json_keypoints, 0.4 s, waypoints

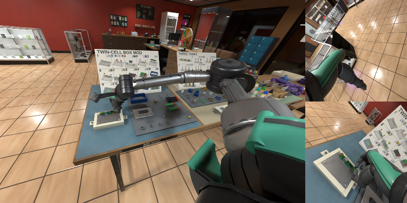R 536 -194 39, 5 0 -100, 100 -4 5, 0, tips 18 35 107, 19 54 109, 6 43 74, -10 40 66, -21 39 60. L 477 360 298, 0 0 -100, -85 -53 0, 96, tips 15 12 123, 21 -106 124, 4 -106 125, -13 -107 122, -28 -104 102. Base. Head -40 30. Camera 130 -58 400, 59 -56 -59, -64 -76 9
{"right": {"points": [529.4, -194.2, 158.5, 525.9, -193.8, 38.1, 545.9, -194.7, 39.2], "thumb": [17.8, 34.9, 107.0], "index": [18.7, 54.3, 108.6], "middle": [6.1, 43.4, 74.1], "ring": [-9.6, 40.3, 65.8], "little": [-21.4, 38.7, 59.8]}, "left": {"points": [476.8, 359.6, 417.5, 427.9, 328.8, 297.4, 526.2, 390.3, 297.6], "thumb": [15.1, 12.0, 123.1], "index": [21.1, -105.7, 124.2], "middle": [4.0, -106.2, 125.3], "ring": [-12.5, -106.9, 121.5], "little": [-28.1, -104.4, 102.2]}, "base": [0.0, 0.0, 0.000], "head": [-0.704, 0.522]}

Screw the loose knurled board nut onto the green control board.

{"right": {"points": [530.1, -194.1, 157.9, 526.6, -193.7, 37.5, 546.6, -194.6, 38.6], "thumb": [20.3, 58.0, 90.8], "index": [23.7, 32.2, 91.4], "middle": [6.1, 43.5, 68.6], "ring": [-9.6, 40.2, 60.7], "little": [-20.4, 40.1, 55.8]}, "left": {"points": [477.4, 360.1, 417.4, 428.4, 329.3, 297.3, 526.7, 390.8, 297.5]}, "head": [-0.694, 0.525]}
